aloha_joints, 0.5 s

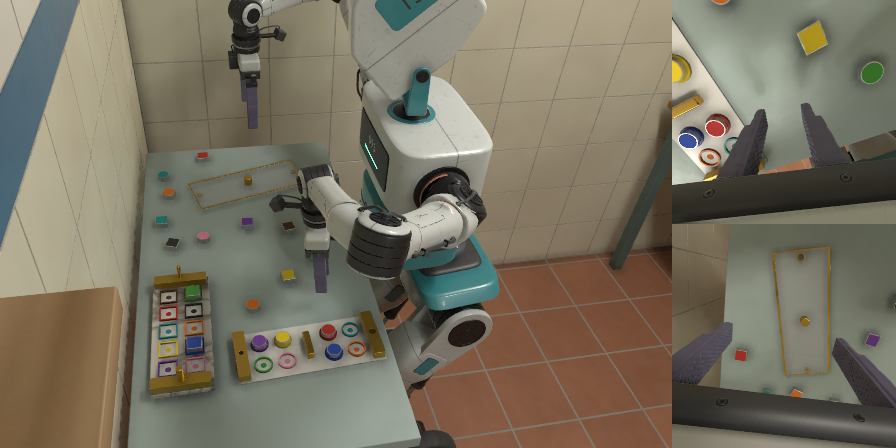R joints -11 128 23 110 128 -85 30, 373 -346 201, 0 0 -100, 0 100 0, 128. L joints 120 40 -113 135 -71 75 70, 282 148 58, -7 3 -100, -28 -96 -1, 44. Torso joints 277. Base. Camera 515 1070 1014, -20 -74 -64, -97 23 5
[2.103, 0.699, -1.975, 2.348, -1.232, 1.301, 1.216, 0.34, -0.184, 2.234, 0.401, 1.919, 2.233, -1.490, 0.521, 1.00, 0.277, 0.000, 0.000, 0.000]

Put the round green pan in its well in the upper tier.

[2.093, 0.291, -1.902, 2.220, -1.238, 1.149, 1.755, 0.34, -0.185, 2.233, 0.400, 1.920, 2.233, -1.489, 0.521, 1.00, 0.278, 0.000, 0.000, 0.000]
